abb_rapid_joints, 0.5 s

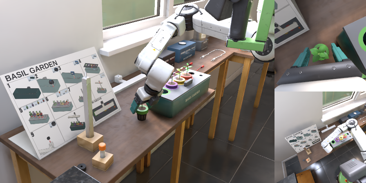R joints 34 96 -110 118 -121 85 122, 765 63 55, 42 -27 -87, -54 -84 0, 72. Torso joints 345. Base. Camera 423 976 604, 33 -83 -44, -93 -38 2
MoveAbsJ [33.6,95.8,-109.6,117.6,-120.8,85.0,122.2], vmax, fine, tool0;
g_MoveTo 72.5;
Set_torso [345.4];
Set_base [0.0,0.0,0.0];

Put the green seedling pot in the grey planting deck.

MoveAbsJ [33.6,95.8,-109.5,117.6,-120.7,85.0,122.1], vmax, fine, tool0;
g_MoveTo 41.5;
Set_base [0.1,-0.2,0.0];
